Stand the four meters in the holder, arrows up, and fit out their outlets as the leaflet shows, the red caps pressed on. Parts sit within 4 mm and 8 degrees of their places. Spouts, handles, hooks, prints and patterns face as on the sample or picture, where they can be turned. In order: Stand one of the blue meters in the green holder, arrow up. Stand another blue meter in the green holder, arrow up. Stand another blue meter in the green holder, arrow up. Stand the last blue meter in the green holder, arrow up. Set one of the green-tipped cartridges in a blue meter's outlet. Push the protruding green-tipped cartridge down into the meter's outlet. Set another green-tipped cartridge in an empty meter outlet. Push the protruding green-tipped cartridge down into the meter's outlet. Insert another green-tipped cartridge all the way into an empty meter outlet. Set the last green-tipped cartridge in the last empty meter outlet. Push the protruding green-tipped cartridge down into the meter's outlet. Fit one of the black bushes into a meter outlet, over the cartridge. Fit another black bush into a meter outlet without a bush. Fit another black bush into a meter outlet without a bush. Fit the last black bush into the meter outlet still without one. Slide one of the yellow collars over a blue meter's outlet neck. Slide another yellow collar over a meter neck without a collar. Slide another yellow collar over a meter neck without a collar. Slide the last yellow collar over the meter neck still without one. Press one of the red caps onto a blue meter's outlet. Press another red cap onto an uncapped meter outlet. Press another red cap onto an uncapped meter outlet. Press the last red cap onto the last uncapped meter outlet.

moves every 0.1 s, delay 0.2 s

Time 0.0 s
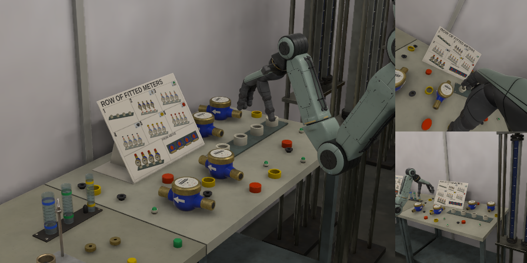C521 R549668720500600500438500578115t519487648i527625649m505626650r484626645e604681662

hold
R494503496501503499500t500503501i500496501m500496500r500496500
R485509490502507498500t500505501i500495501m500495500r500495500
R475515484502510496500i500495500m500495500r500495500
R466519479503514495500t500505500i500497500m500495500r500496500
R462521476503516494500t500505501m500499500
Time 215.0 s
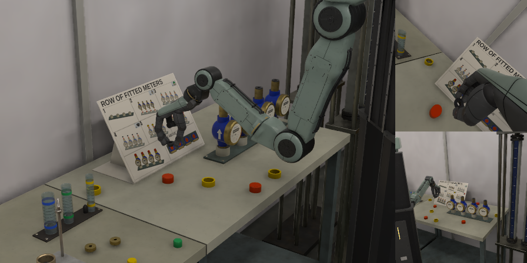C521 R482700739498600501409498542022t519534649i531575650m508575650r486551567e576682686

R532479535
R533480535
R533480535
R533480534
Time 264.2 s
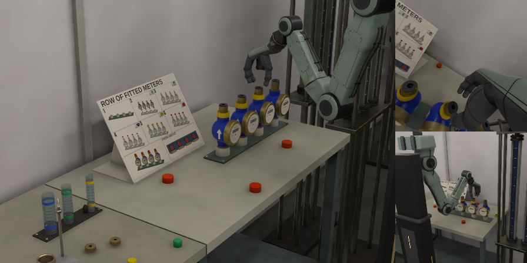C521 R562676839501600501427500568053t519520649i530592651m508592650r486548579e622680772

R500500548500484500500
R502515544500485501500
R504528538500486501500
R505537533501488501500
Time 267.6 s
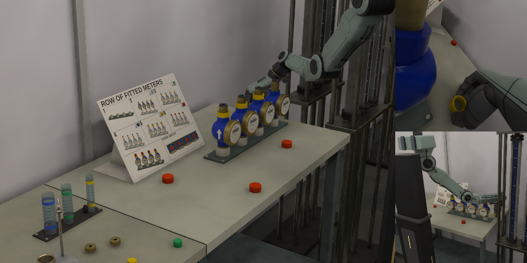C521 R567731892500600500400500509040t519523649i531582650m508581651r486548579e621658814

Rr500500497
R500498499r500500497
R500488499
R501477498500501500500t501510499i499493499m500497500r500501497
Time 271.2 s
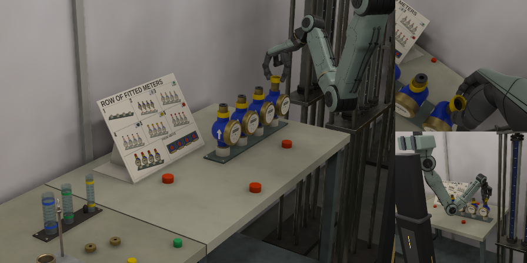C521 R582682861494600500418495557038t521525649i531581650m508581650r486552568e631678782

R498502501499500499500t500512498m500498499
R497501502
R496500503499500498500
R497500502
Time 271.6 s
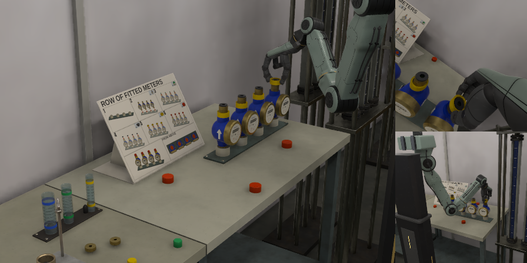C521 R581684861495600499418496557038t520525649i531581650m508581650r486552568e631678782

hold
hold
R500499500
hold
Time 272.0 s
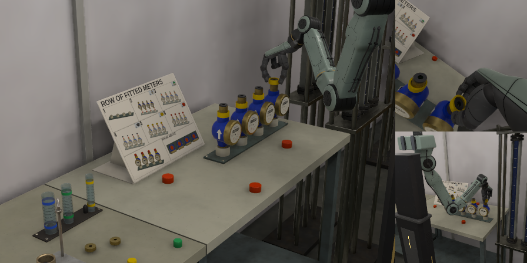C521 R580684862497600498418498557038t519525649i531581650m508582650r486552568e630678783

hold
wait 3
R500502499
R500506499
R500510499
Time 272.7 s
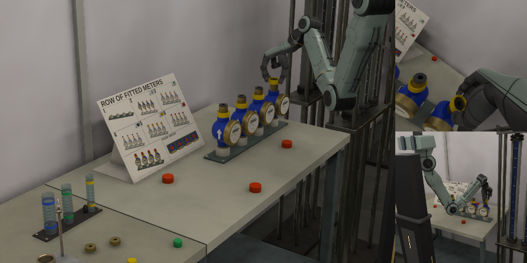C521 R580684862497600499418498557038t519525649i531581650m508582650r486552568e630678783

R500513499
R500513500t502509499i499493499m500498500
R500510500t501503500i500498500m500499500
R500507500t500499500i500500499m500501500
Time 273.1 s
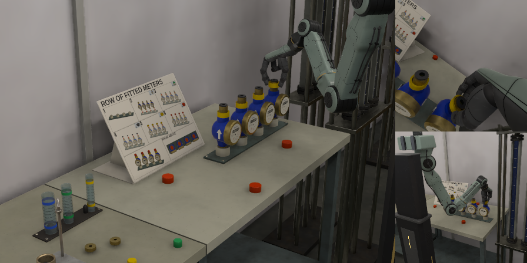C521 R580688862497600498418498557038t519525649i531581650m508582650r486552568e630679781

Ri500501500
R500501500t500499500i500501500m500501500
Ri500501500m500501500
Rt500497500i500503500m500503500
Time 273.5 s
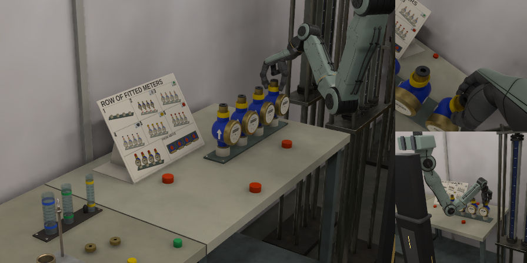C521 R580691862497600498418498557041t519523649i531583650m508583650r486552568e631679779

Rt500494500i500508500m500508500r500498503
Rt500496500i500508500r500497507
Rt500499500r500497508
Rt500502500r500499507
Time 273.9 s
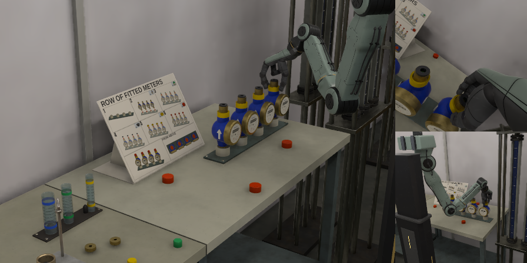C521 R580692862497600499418498557048t519520649i531587651m508587650r486551568e631679779

Rr500500505
hold
hold
R500487500
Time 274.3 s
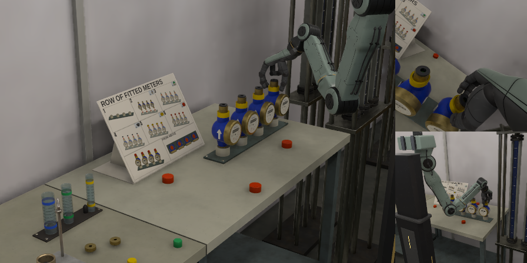C521 R580692862497600499418498557053t519520649i531592650m508591650r486549578e631679779

R500474499
R501465494500499500500i500499500
R503463486501497501500
R507474471502494503500
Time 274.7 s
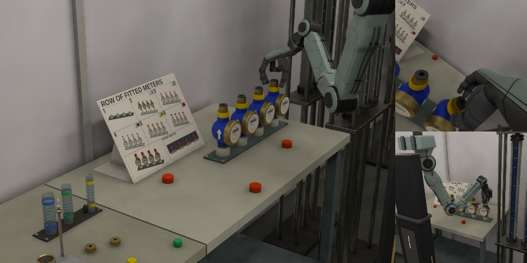C521 R580686862497600499418498557052t519520649i531592650m508591650r486549579e630678782

R510488458503491504500
R511499452503488504500
R510506451502486503500
R508517456501484502500
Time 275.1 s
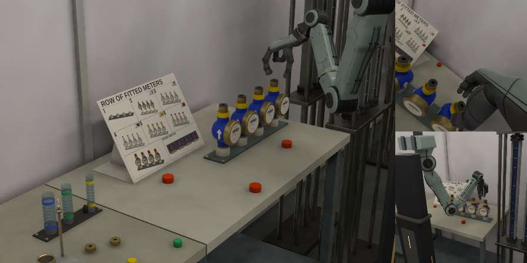C521 R583674850493600502414493550052t519520649i531591650m508591650r486549579e632679779

R506526462500483500500
R505532467499483498500
R504535471499483498500
R502537475499483497500
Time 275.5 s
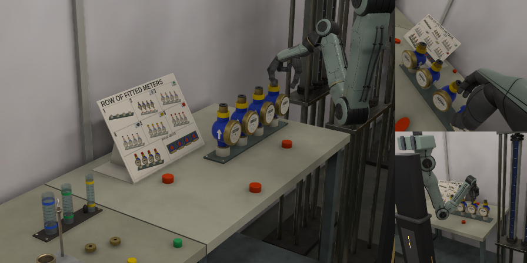C521 R586681831489599504405489528052t519520649i531591650m508591650r486549579e637684762

R502539477499483496500
R501540477499483496500
R501539478500484496500
R501540479500485497500
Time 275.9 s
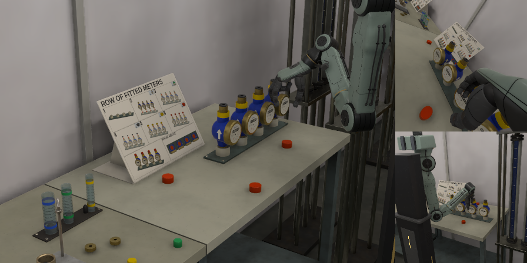C521 R588697819494600501400494502052t519520649i531591650m508591650r486549579e640685751

R501540481500486497500
R501533487500491498500
R501524494500496499500
R501513498
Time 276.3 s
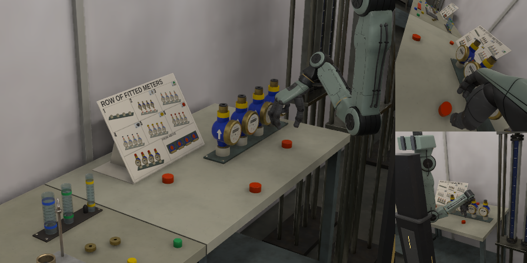C521 R589716809499600500402499478052t519520649i531591650m508591650r486549579e642685743

hold
hold
hold
hold
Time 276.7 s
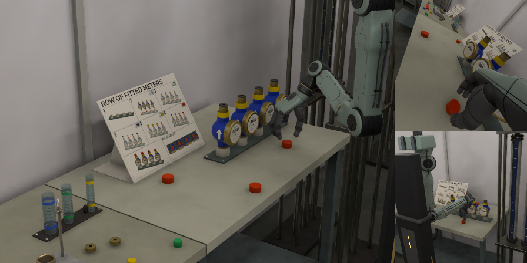C521 R589722808500600500403500475052t519520649i531591650m508591650r486549579e642685741

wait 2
R499510500500499500500
R499519500t500503500i500497500m500498500
R500520500t500506500i500493500m500495500
R500516500m500495500
R500509500t500505500i500493500m500495500
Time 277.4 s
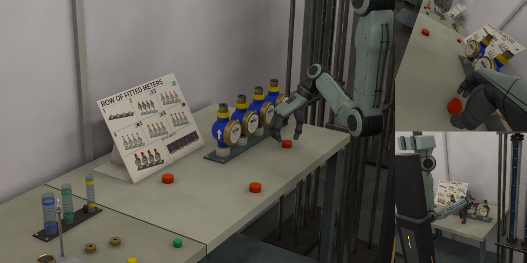C521 R589727808500600499403500474051t519521649i531591650m508591650r486549579e643685741

R500503500501500500500t500505500i500493500m500495500
R500500500t500505500i500493500m500495500
Rt500500499i500498500m500495500
Ri499499499m500495500
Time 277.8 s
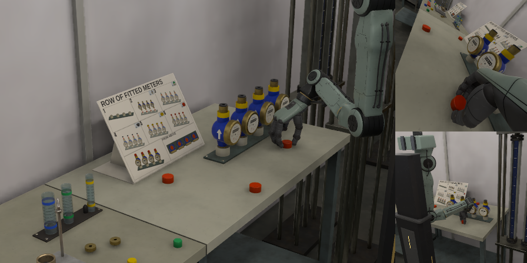C521 R589731808500600500403500474037t519527649i531582651m508584650r486549579e643685740

Rm500498500
Rt501517497i499490498m500495498r500500499
Rt502529493i499485496m499491496r500500496
Rt503530492i498484496m499489495
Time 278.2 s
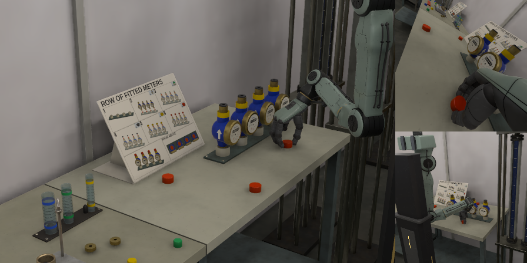C521 R589731808500600500403500474035t519526648i531580650m508580650r486549579e643685740

Rm499488495r500500497
Rt504528492i497484495r500500497
Rt505529492i498483495m500488495r500501497
R500498500t505530491m500487495r500501497
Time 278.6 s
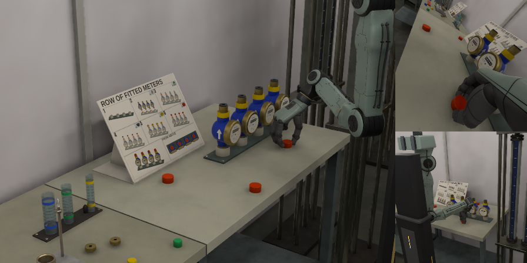C521 R589731808500600500403500474031t518529648i531579650m508579649r486549575e643685740

R499487500500501500500t505531491r500501497
R497474501500503500500t505532490i497482495r500501497
R493464503500508500500i497482494r500501497
R488457505500513500500t505535489i496481494m499485494r500501497
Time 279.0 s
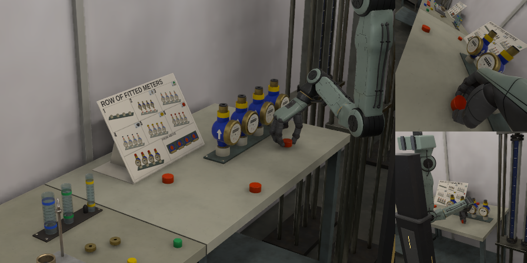C521 R588729808500600500403500475031t518529649i532579650m508579649r486550571e643685740

R485454506499515501500t506537487i496480493
R483453507500517501500t506538486i497479493m499484493
R482454508500518500500
R482455509500518500500
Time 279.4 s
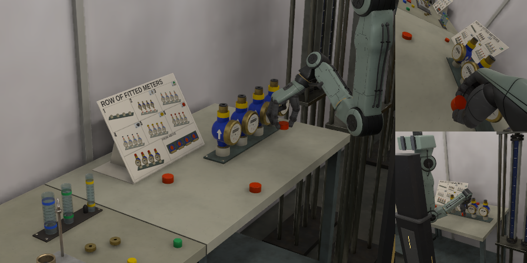C521 R584710810500600500400500492030t518529649i531579651m508579649r486551568e642685743

R482457513500518501500
R482459517500518501500
R481464522500518501500
R480470528500518501500
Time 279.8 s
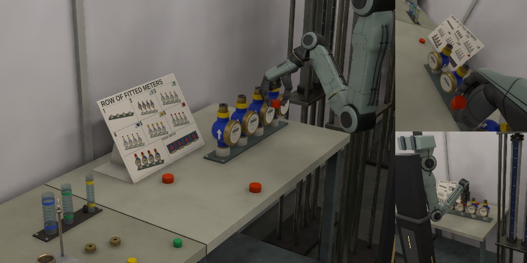C521 R576690814500600501402499520030t518530648i533578651m508579649r486551567e638685752

R480478535500518501500
R481487538501516501500
R486500529501512500500
R492510517501507500500
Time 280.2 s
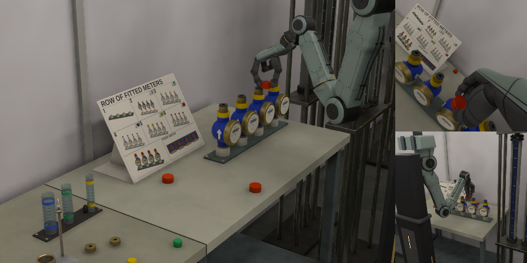C521 R567676827499600501412499547030t518530648i533578651m508579649r486551567e628682767

R497510507
hold
hold
hold
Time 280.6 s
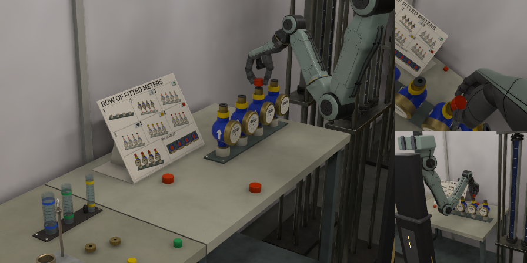C521 R562678836499600501418498557030t518530648i533578651m508579649r486551567e625681771

Rt507537487i495478492
R500500500
hold
hold
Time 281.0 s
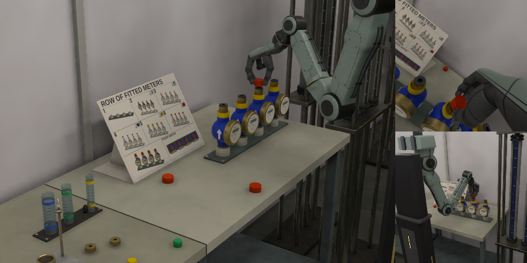C521 R563678836499600502418498557030t518530648i532579651m508579649r486551567e625681770

R500504500500501500500
R500508501
R500508501
R500506500
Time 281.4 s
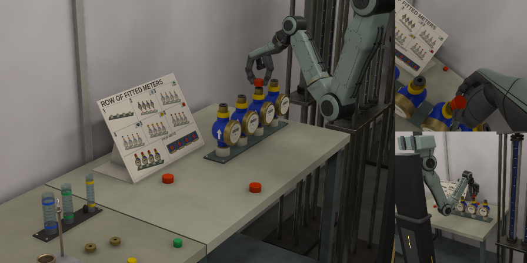C521 R563679836499600502418498557030t519530649i531579651m508579649r486551567e625681770

R500506500
R500507500
R500507500
R500507500
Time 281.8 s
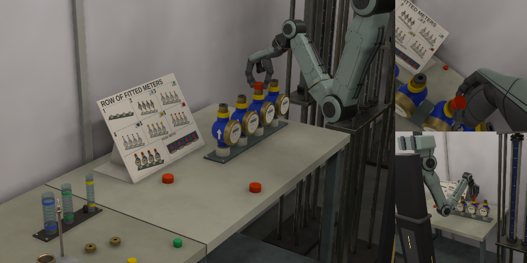C521 R563682836499600502418498558030t519530649i531579651m508579649r486551567e627682768

R500507500
R500506500
R500507500
R500509500
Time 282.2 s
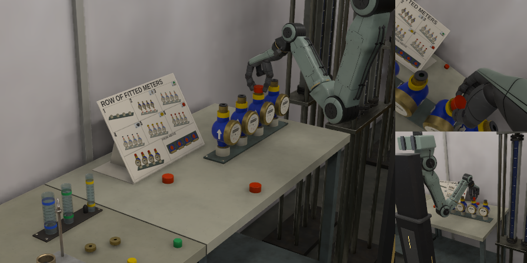C521 R563685836499600502418498558030t519530649i531579651m508579649r486551567e628682766

hold
hold
R500505500
R500502499
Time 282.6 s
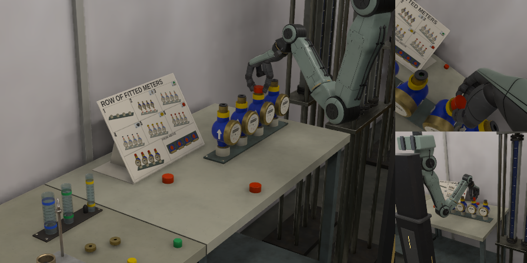C521 R563686836498600502418497558030t519530649i531579650m508579649r486551567e628682766

R500499499
R500497500
R500497500t505538486m500485494
hold
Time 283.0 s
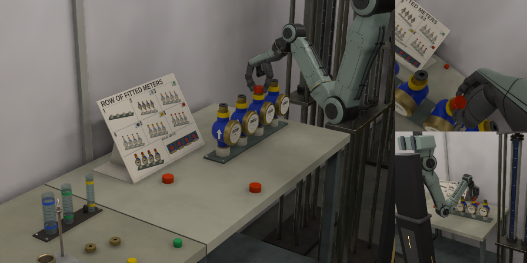C521 R563685836499600502418498558030t519530649i531579650m508579649r486551567e628683766

hold
Rt502520495i499489497m500492497
R500498500t501500500i500499500m499500500
Rt500499500i500501500
Rm500501500
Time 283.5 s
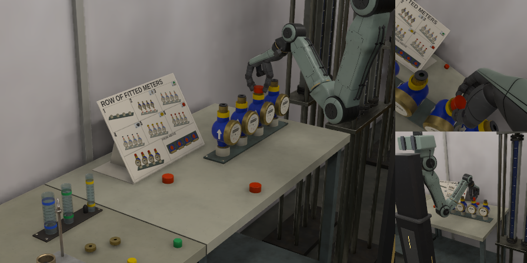C521 R563685836499600502418498558031t519529649i531579650m508579649r486551567e628682766

Rt500501500i499501500
R500500500t500500499m500501500
Rt500497499i500505499m500505499r500500501
Rt500494499i500510499m500510499r500498506
Rt500495500m501509500r501497508
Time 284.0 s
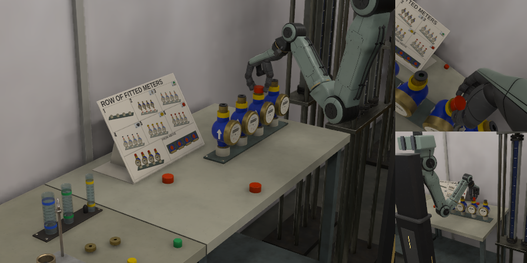C521 R563685836499600502418498558036t519526649i531581651m508581650r486551567e628682766

Rt500498501i500504500m500504501r500498508
Rt500501501m500500501r500499506
Ri500499500r500500504
R500498500i500499500
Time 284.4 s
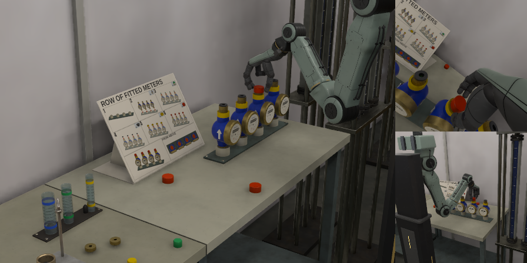C521 R563685836499600502418498558050t519521648i531590650m508591649r487548575e628682766

R500487500r500500501
R498475498t500499500i500501500m500501500
R491469487501505501500t500498500i500502500m500502500
R484469475502511502500
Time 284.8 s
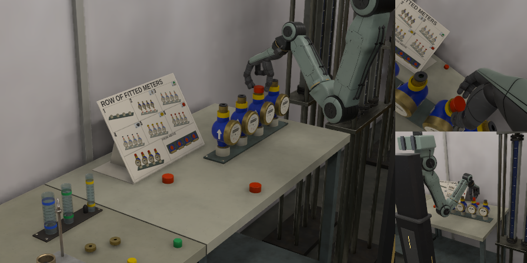C521 R563682836499600502418498558048t519523649i531589650m508590650r487548579e627682768

R481479463502512503500
R482492456501510502500
R488504453500507501500
R493512453500504500500
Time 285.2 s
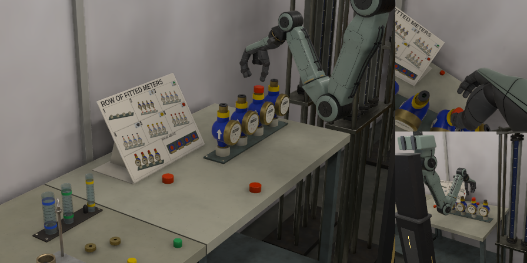C521 R556670826496600505427494568051t519521649i531591650m508592650r486548579e622681767

R496518453
R497520453499500500500
R498521453498500500500
R498521454498499500500
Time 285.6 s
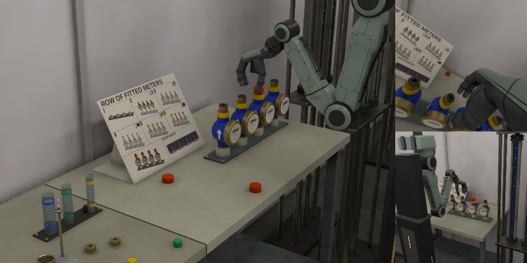C521 R553675805496600506432493573051t519521649i531591650m508592650r486548579e628684754

R498522454498499499500
R499522455
R499522455498499499500
R498522454
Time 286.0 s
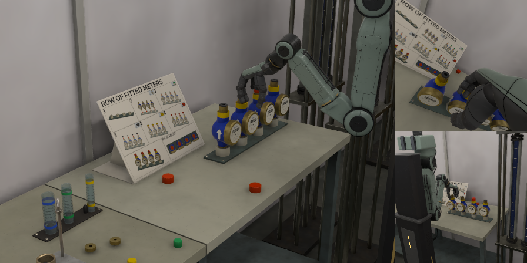C521 R552684784497600505432494573051t519521649i531591650m508592650r486548579e640685747

R498522454
R499521454498499500500
R499521454498499499500
R498522454498499499500
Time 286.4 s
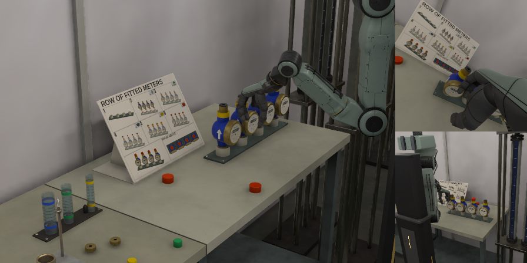C521 R551694763497600504431495573051t519521649i531591650m508592650r486548579e649685747

R498522454498499499500
R498521454
R498521454498499499500
R498522455
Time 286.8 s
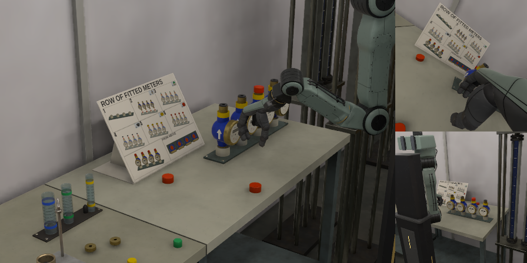C521 R551704743498600503430497572051t519521649i531591650m508592650r486548579e649685750

R498524456498499499500
R498524459
R499524472498500499500
R499521486498500499500
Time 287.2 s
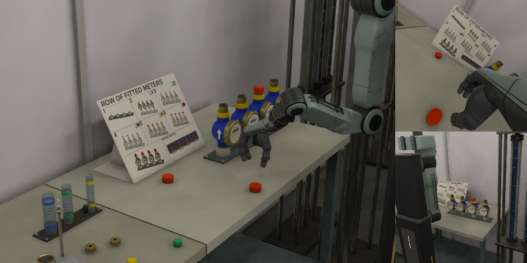C521 R550714722499600502430498571051t519521649i531591650m508592650r486548579e643685748

R500513495
hold
hold
hold
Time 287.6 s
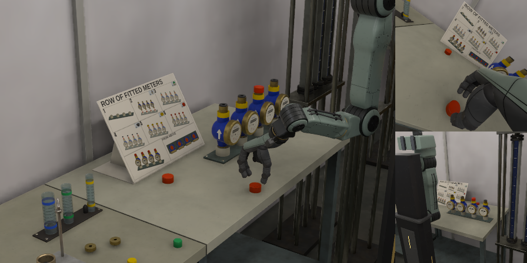C521 R550722714500600501430499571052t519521649i531591650m508592650r486548579e641685746

hold
hold
hold
R500509501
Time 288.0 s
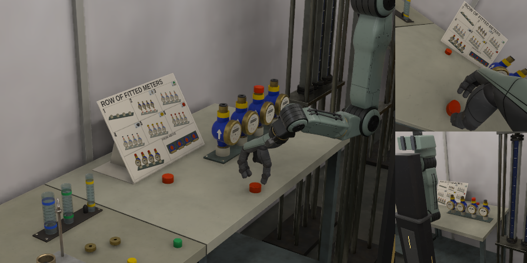C521 R550722714500600500430500571052t519521649i531591650m508592650r486548579e641685747

R501518501t500503500i500499500m500498500
R501520500t500506500i500495500m500495500
R500517500m500495500
R500510500t500505500i500495500m500495500
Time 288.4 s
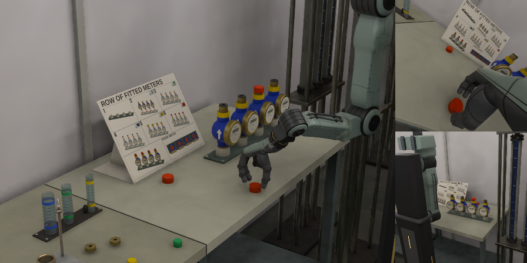C521 R551728714500600500430500571049t519522649i531591650m508590650r486548579e642685747

Rt500505500i500495500m500495500
Ri500495500m500495500
Rt500505500i500495500m500495500
Rt500500499i500495500m500500499
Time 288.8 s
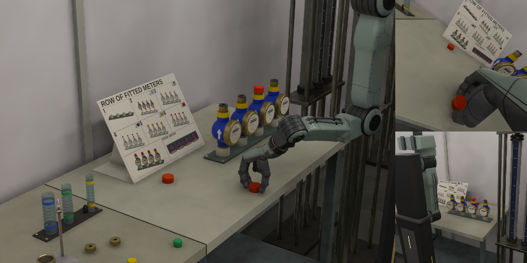C521 R551731714500600500430500571036t519529649i531584650m508584650r486548579e642685748

Rt501508498i500497499m500496498
Rt502523493i499492497m500490496r500501497
Rt504536488i498485495m500484494r500500496
Rt504537487i498483495m499483494
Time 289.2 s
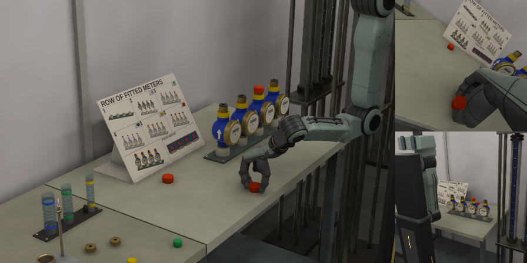C521 R550731714500600500430500571033t519530649i531581650m508582649r486548579e642685748

Rm499482493r500500497
Rr500500497
Rr500500497
R500498500r500501497
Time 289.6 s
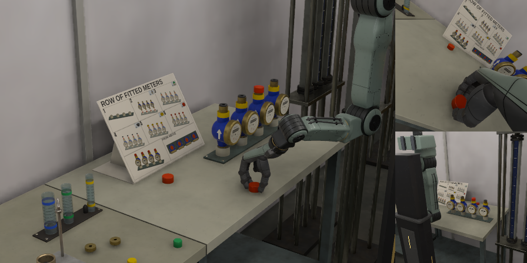C521 R550731714500600500430500571030t519532648i532581649m508582649r486549574e642685748

R499488502i497482495r500501497
R498477505
R495470515500499500500r500501497
R491468526
